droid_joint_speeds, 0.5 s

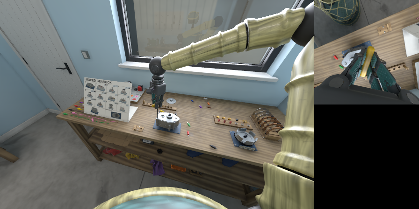R joints 136 31 50 114 -56 -66 123, 639 -76 219, -1 1 -100, 87 49 0, 14. Torso joints 617. Base. Camera 136 -11 618, 78 -10 -62, -13 -99 0

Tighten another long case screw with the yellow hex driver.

[0.17, -0.14, -0.21, 0.00, 0.20, 0.16, 1.15, 1.00, 0.003, 0.000, 0.000, 0.000]
